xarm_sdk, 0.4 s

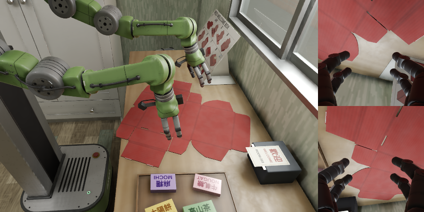R 581 -210 105, 21 11 -97, -2 99 11, 80, tips 18 -48 146, 18 47 147, -18 47 147, -18 -47 147. L 747 85 106, 37 -2 -93, -22 97 -10, 80, tips 18 48 146, 18 -48 146, -18 -48 146, -18 48 146. Base. Camera 500 -739 646, 5 76 -65, 100 -6 0
right.set_servo_cartesian([580.7, -209.7, 105.0, 173.6, 12.2, 179.9])
right.set_gripper_position(538)
right.move_thumb(18.4, -48.3, 146.4)
right.move_index(18.4, 47.4, 146.6)
right.move_middle(-18.4, 47.4, 146.6)
right.move_ring(-18.4, -47.4, 146.6)
left.set_servo_cartesian([746.9, 84.8, 105.8, -173.6, 20.9, -164.9])
left.set_gripper_position(537)
left.move_thumb(18.4, 47.6, 146.4)
left.move_index(18.4, -48.0, 146.3)
left.move_middle(-18.4, -47.8, 146.3)
left.move_ring(-18.4, 48.0, 146.3)
base.move(0.0, 0.0, 0.0)

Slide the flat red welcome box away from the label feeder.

right.set_servo_cartesian([580.6, -209.8, 96.2, 173.6, 12.1, 179.9])
right.set_gripper_position(539)
right.move_thumb(18.4, -48.4, 146.3)
right.move_index(18.4, 47.8, 146.6)
right.move_middle(-18.4, 47.8, 146.6)
right.move_ring(-18.4, -47.8, 146.6)
left.set_servo_cartesian([746.3, 84.9, 96.9, -173.6, 20.8, -164.9])
left.move_thumb(18.4, 47.7, 146.3)
left.move_index(18.4, -48.1, 146.0)
left.move_middle(-18.4, -48.1, 146.0)
left.move_ring(-18.4, 48.1, 146.1)
